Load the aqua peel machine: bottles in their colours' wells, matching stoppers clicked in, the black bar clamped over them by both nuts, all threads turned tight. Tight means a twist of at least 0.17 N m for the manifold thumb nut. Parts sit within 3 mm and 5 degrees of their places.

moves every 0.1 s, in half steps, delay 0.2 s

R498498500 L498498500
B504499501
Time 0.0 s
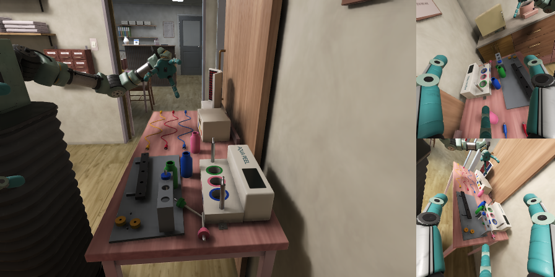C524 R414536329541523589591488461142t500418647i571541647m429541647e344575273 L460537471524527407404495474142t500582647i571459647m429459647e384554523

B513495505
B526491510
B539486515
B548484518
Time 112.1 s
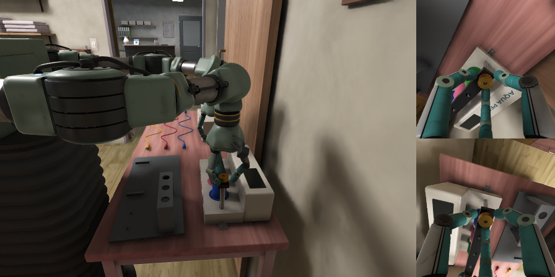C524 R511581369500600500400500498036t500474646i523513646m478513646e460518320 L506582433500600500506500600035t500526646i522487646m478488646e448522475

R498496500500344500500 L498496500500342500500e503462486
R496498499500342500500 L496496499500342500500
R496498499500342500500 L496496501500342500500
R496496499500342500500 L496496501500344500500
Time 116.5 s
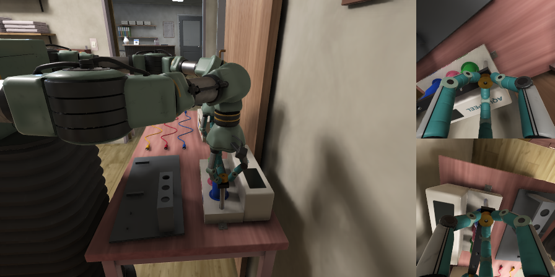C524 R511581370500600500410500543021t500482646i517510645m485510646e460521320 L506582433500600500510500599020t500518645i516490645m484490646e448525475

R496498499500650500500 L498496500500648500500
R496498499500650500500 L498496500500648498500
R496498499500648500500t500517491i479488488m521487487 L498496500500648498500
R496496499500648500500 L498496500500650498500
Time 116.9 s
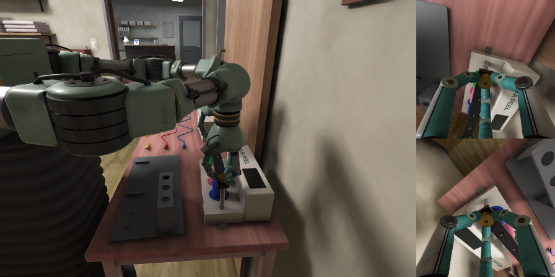C524 R511582369500600500470500595021t500483646i517511645m485510646e459524320 L506582433499600500580501560020t500518645i516490645m484490646e448530473

R496498501500650500500t500518491i478488487m521486486 L498496500500650500500
R496498501500650500500e502532517 L496496499500650500500
R498498502500650500500 L496496499500650500500
R498498500500636500500t500509496i488494495m511493494 L496496499500638500500t500490495i487509493m516509492
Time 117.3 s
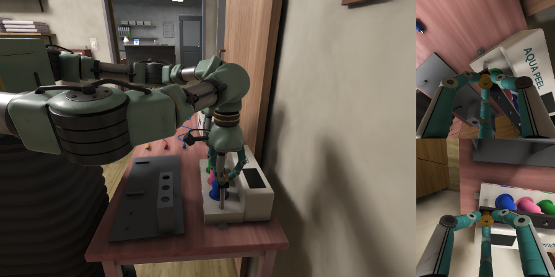C524 R511582369500600500550500587021t500482646i517511646m485510646e459528320 L506582433500600500599500483020t500518645i515490645m484491646e448535472

R498496500500616500500t500501500i500500501m500501500e500532518 L498496500500616500500t500499500i500500501m501500500
R498498500500570500500t500499500i501501500m499501500 Lt500501500i501499500m499499500
R498498500500514500500t500498499i502502499m498501500 L498496500500514500500t500502500i502499500m498498500
R498498502500452500500t500497499i502502499m497501500 L496498499500454500500t500503499i503499499m498498499
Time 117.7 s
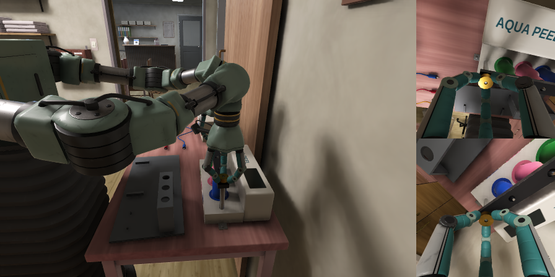C524 R511581369500600500595500532024t500481647i518510647m484511646e459533322 L506582433500600500562500421023t500520646i516490646m482490647e448539470

R498498502500404500500i502502500m497502500 L496498501500406498500
R496496501500372500500t500498500i501501500 L496496501500376498500t500501500
R496496499500358500500t500498500m498501500 L496496501500362498500t500501501i502499501m498499501
R496496499500354500500t500498500i501500500m498500500 L496496499500358500500t500502501i503499501
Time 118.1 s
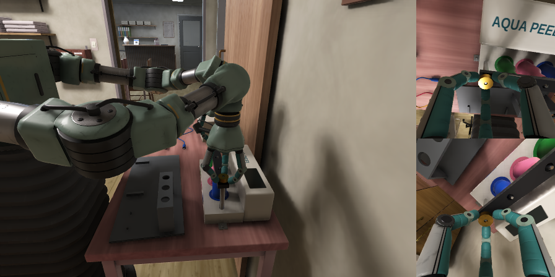C524 R511582369500600500585500553030t500478646i520513646m481512646e459531321 L506582433500600500578500437029t500523645i519488645m480489646e448537471

R498496498500352500500t500498501i501500501m497500501e500484502 L496496499500356500500t500502501
R498496500502352500500 L496496499500356500500t500502501m499499500
R498498500502352500500i501500501 L498494500500356500500
R498498500500352500500t500499500i501500500 L498496500500356500500t500501500
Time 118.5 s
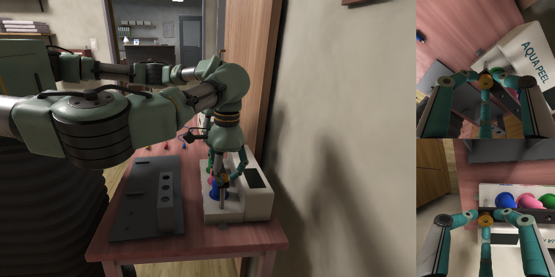C524 R511581369500600500521500598034t500475646i521513646m479513646e459527321 L506582433500600500600500510033t500524646i521487646m479488647e448532473

R496496499500352500500 L498496500498356500500
R496496499500352500500 L496496501500356498500
R496496499500352500500 L496496501500356498500
R496496499500352500500 L496496499500356500500
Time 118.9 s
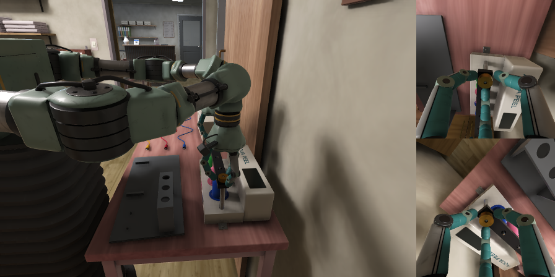C524 R511582369500600500443500582036t500474647i522513647m478513647e460523320 L506582433500600500563500578035t500526647i522487646m478487647e448527474

R496496499500352500500 L496496499500356500500
R498496500500352500500 L498496500500356500500
R498498500500352500500 L498496500500356500500
R498496500500352500500 L498496500500356500500
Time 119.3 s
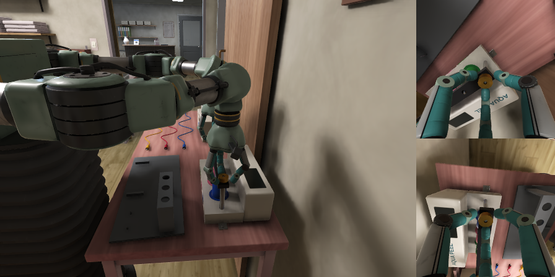C524 R511581369500600500401500515036t500474647i522513646m478513647e460520320 L506581433500600500489500599035t500526646i522487646m478487647e448522475

R496498499500352500500 L496498499500356500500
R496496501502352500500 L496496499500368500500t500495500i497502500m504503500
R496498501502352500500 L496498499500388500500
R496498499500352500500e500494508 L498496500500420500500t500495500i497502500m504503500
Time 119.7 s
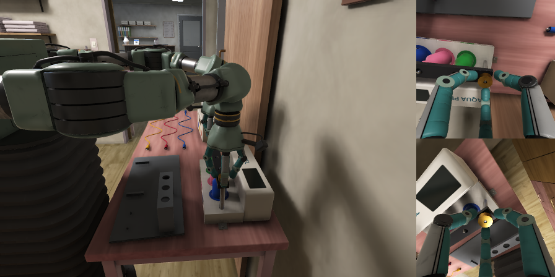C524 R511581369500600499421500439036t500474647i522513646m478513647e460516320 L506582433500600500421500562034t500526646i522487646m478487647e448517474

R498498500500352500500 L498498502500454500500t500496500i497502500m504502500
R498496500500364500500t500505500i496498500m505497500 L498496502i497502500
R498496500500386500500 Lt500495498i495503498m506503497
R496496499500418500500t500505500i496498500m505497500 Lt500487494i484509492m516510491
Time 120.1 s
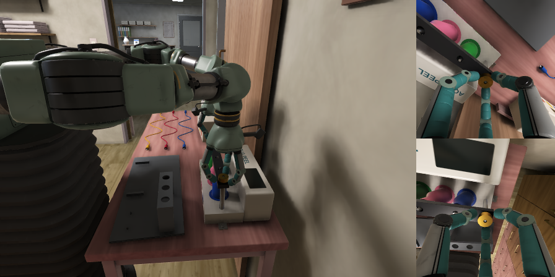C524 R511582369500600500490500400035t500474647i522513646m478513647e459514321 L506582433499600500403499522025t500521647i519490646m482490647e448515474

Rt500505500i496497500m504498500 Lt500479489i475514484m524515484
R496498499500480500500t500504498i496497498m506497497 Lt500481490i477512486m521514486
Rt500509495i489494494m513493493 Lt500482491i478512487m520513487
Rt500510495i488493493m514492492 Lt500483491i479511487
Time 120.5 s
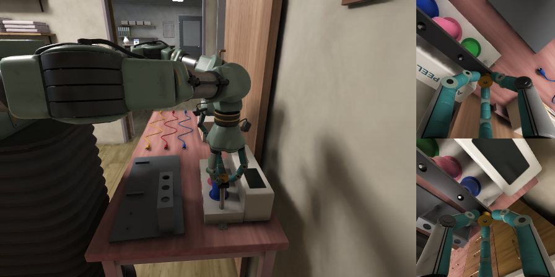C524 R511581369500600500534500406025t500479647i518510647m482510647e459513321 L506582434499600500402499521021t500519646i517491646m485491646e448515474

Rt500511495i488493493m515492492
Rt500515493i483490490m520489488
Rt500516493
R496494499t500516492i483490490
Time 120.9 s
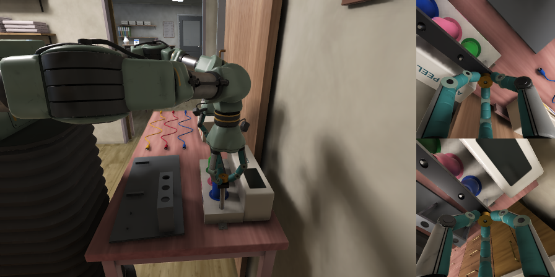C524 R511582369500600500535500406022t500480646i516509645m484509646e459513321 L506582433499600500402499522021t500519646i517490646m484491646e448515474

R497494497m520489488 L496494499
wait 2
R497494497500522500500t500518491i480488488m523487485 L496494499500522498500
R497494497500548500500t500520489i477487485m526485482 L496494499500546498500
R497494497500586498500t500522488i475486483m528484480 L496494499500586500500i479513487
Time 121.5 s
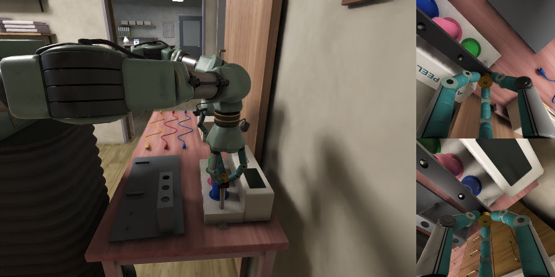C524 R511582369500600500534500406021t500481646i516509645m484509646e459513321 L506582433500600500403500523021t500519646i517490646m484491646e448515474

R497494497500616498500m527484481 L498494500500614500500
R498494498500636498500m526484481 L498494500500636500500
R498494498500646500500 L496494499500644500500i480515487m522511487
R498494498500650500500e503524507 L496494499500648500500
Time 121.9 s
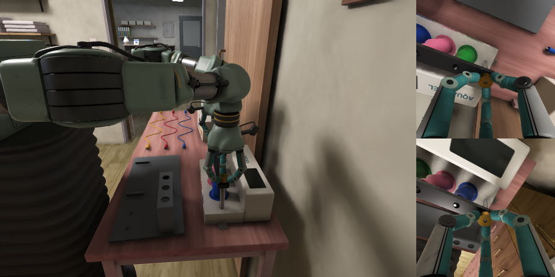C524 R510582369500600500480500402021t500481646i516508645m485509646e459515320 L506582433500600500428500570021t500518646i516489646m484492646e448519475

R498494498500652500500 L496494499500648500500t500480489i478517484m525512484
R498494498498652500500i475488484m526483481 L496494499500648500500t500478488i476518482m528514481
R498494498498650500500 L496494499500648500500i475518482
R498494498498650500500 L496494499500648500500i475518481
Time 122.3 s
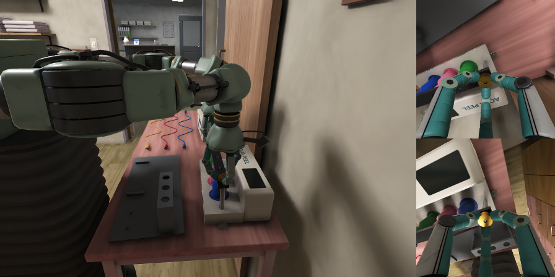C524 R510582369500600500415500448021t500481646i516508645m485509646e459518320 L506582433500600500501500600021t500518646i516490645m484492646e448524475

R498494498500650498500 L496494499500646500500
R499494496500650498500i475486483m527483480 L496494499500638500500
R499494496500650498500 L496494499500626500500
R497494495500650500500 L496494501500610500500
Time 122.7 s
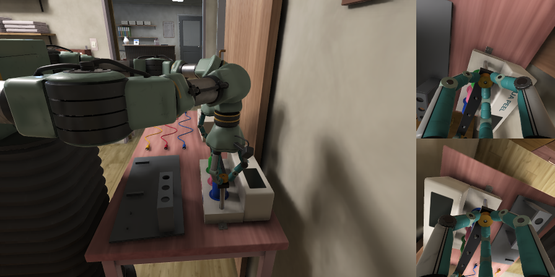C524 R510582369500600500404500526021t500481645i516509645m484509646e459521319 L506582433500600500573500569020t500518646i516490645m484492646e448529474

R497494497500650500500e501528513 L496494501500598500500e503516488
R497494497500640500500 L496494501500586500500
R497496497498628500500 L496494499500578498500i476519482m529513480
R497494497498612500500 L496494499500568498500
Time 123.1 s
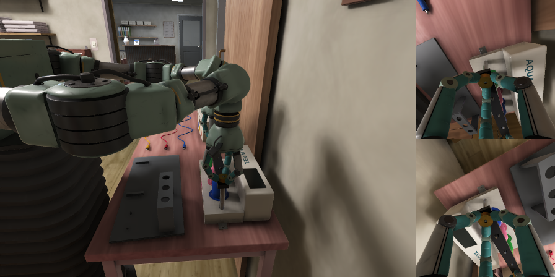C524 R511582369500600501453500588021t500482645i516509645m485510646e459524319 L506582433500600500598501518020t500518646i515489645m483493646e448532473

R497494497500602500500i474486483m526481480 L496494499500560500500i478520482m531511480
R497494497500590500500 L496494499500550500500
R497496497500578500500 L496494499500540500500
R497494497500558500500i472488482m525480480 Lt500478487i479522482m532509480
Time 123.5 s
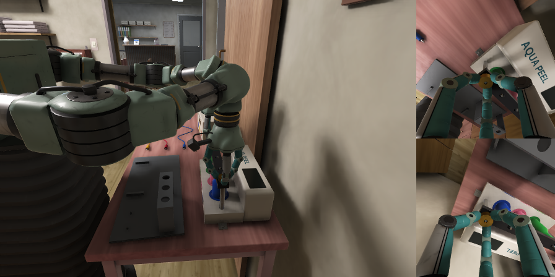C524 R511582369500600500509500600021t500482645i517508645m486511646e459527320 L506582433500600500599500483020t500518646i514489645m482494646e448534473

R497494497500540500500 L496494499500514500500
R497494497500528500500i471490482m523478480
R497496497500522500500 Li480523482m532508480
R497496497500520500500
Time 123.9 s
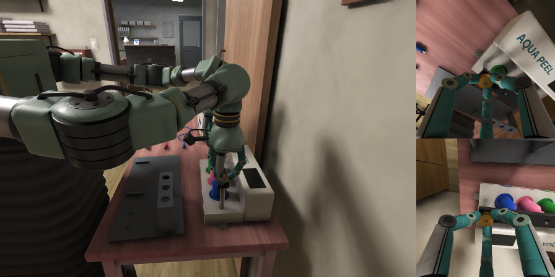C524 R511582369500600500536500593021t500482645i518507645m487512646e459528320 L506582433500600500596500473020t500518646i514488645m482494646e448535472

R497494497500518500500 Li480524482m533507480
R497494497500516500500i470491482m522477481
R497494497500514500500
R497494497500512500500
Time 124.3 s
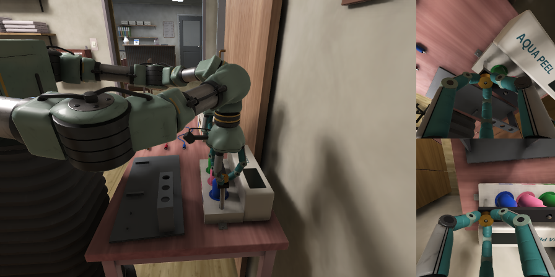C524 R511582369500600500545500589021t500482645i518507645m487511645e459529320 L506582433500600500596500473020t500518646i515489645m483493646e448535472

R497494497500512500500
R497494497498512500500i469492481m522476480 Lt499478488i480524482m533507480
R497496497498512500500
hold
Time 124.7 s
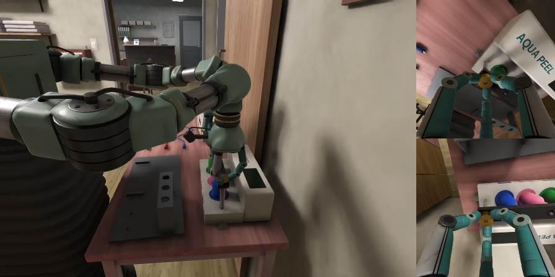C524 R511582369500600500550500587021t500482645i518507645m487511645e459529320 L506582433500600500596500473020t500518646i515489645m483493646e448535472

Ri469493481m521475480
hold
hold
R497494497t500511495i484494492m513489492 Lt500488495i488511493m517506492
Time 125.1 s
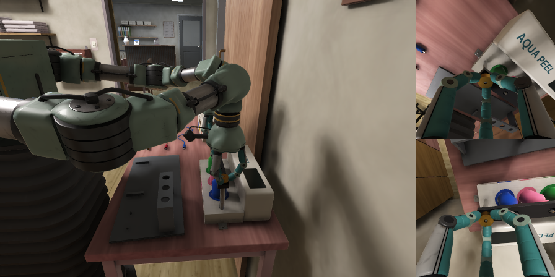C524 R511582369500600500553500585021t500482645i517508645m486511645e459529321 L506582433500600500596500473020t500518646i516491645m483492646e448535472

Rt500501500i500499500m501500500 Lt500501500i499500500m500501500
R497492497t500498500i501500500m499501500 L496492499t500501500i501499500m499499500
R496490499t500497500i501501500m498501500 L496490499t500502500i502499500m499498500
R494484499t500496499i502502499m497501499 L496484499t500503499i503499499m498498499
R492476498t500495500i503503500m494502500 L494474501t500506500i505498500m495496500
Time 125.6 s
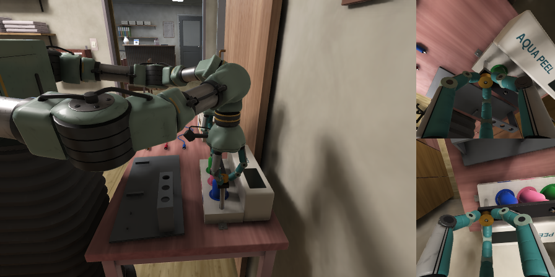C524 R511581369500600500553500585026t500480646i520508646m485513646e459529321 L506581433500600500596500473025t500520646i517489646m481492647e448535472

R482460490t500495501i503504500m493501500 L482460506i505498500
R468446480 L466444515i504499501m497497500
R444434467t500498501m497500501 L439432527t500502500i502499501m499498500
R422430454 L416428536
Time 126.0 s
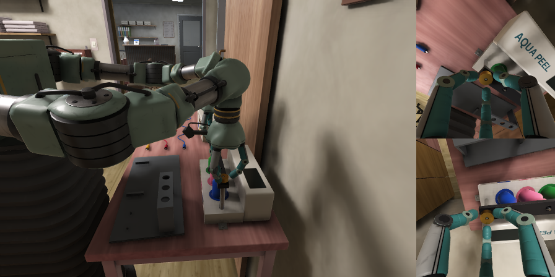C524 R510578368500600500553501585036t500474646i523512646m479514646e459526318 L505577434500600500596500472036t500526646i522487646m477488647e448531474

R409434447t500499500 L402432542
R410440445 L402440542
R426456455 L418454535
R448468468 L441468526
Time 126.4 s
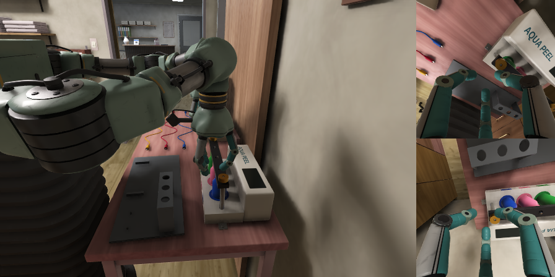C524 R498567361500600500553500585039t500473647i524513646m477515647e455521305 L493567439501600500596499472038t500527646i523486647m476487646e442523488

R469482483 L466482515
hold
hold
Ri500501500
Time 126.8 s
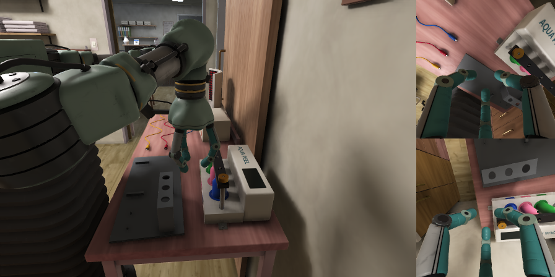C524 R490562356500600500553500585039t500473646i524513646m477514647e453519299 L484562443500600500596500472038t500527646i523486647m476487646e438520495

hold
hold
hold
R498498500
